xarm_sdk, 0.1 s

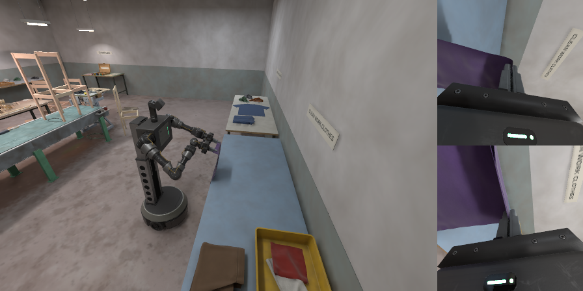R 667 -135 322, 95 1 -31, 31 1 95, 2. L 667 20 324, 95 -11 -30, 30 0 95, 2. Base. Camera 902 -1484 1180, -13 85 -50, 99 17 2
right.set_servo_cartesian([666.9, -134.8, 321.6, 108.0, 0.2, 90.5])
right.set_gripper_position(18)
left.set_servo_cartesian([666.6, 19.7, 323.6, 107.4, 1.6, 84.1])
left.set_gripper_position(19)
base.move(0.0, 0.0, 0.0)

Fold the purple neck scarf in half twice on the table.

right.set_servo_cartesian([678.1, -134.8, 312.5, 108.5, 0.2, 90.5])
right.set_gripper_position(0)
left.set_servo_cartesian([677.8, 20.7, 313.6, 108.4, 1.7, 84.2])
left.set_gripper_position(0)
base.move(0.2, 0.0, 0.0)
